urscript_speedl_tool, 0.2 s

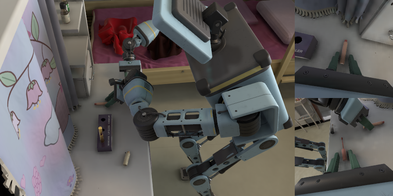R -69 1037 1063, 7 55 -83, -100 1 -8, 29. L -176 1038 937, -68 73 -5, -7 0 100, 30. Base. Camera 1805, 1 73 68, 100 -2 0

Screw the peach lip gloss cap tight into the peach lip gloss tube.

speedl(in_tool([-0.006, 0.000, 0.004, 0.00, 0.00, 0.00]), a=5) # right
rq_move(255) # right
speedl(in_tool([0.000, 0.000, 0.000, 0.01, -0.01, 0.00]), a=5) # left
rq_move(255) # left
set_base([0.000, 0.000, 0.00])
